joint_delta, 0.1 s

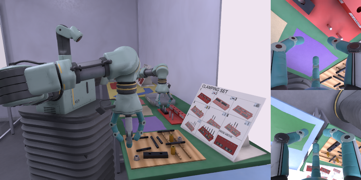R joints 110 52 -97 101 -117 119 73, 481 -301 210, 0 0 -100, -43 90 0, 40, tips 0 -29 147, 24 14 147, -24 14 147. L joints 70 74 -62 105 -137 124 -5, 420 458 103, 0 1 -100, 98 17 0, 62, tips 0 39 147, 34 -19 147, -34 -19 146. Torso joints 302. Base. Camera 707 -835 486, -34 92 -20, 94 34 -3

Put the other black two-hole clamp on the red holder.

R500500500500500500500499t500500500i500500500m500500500 L516446489553491519498501t500500500i500500500m500500500 B500500500
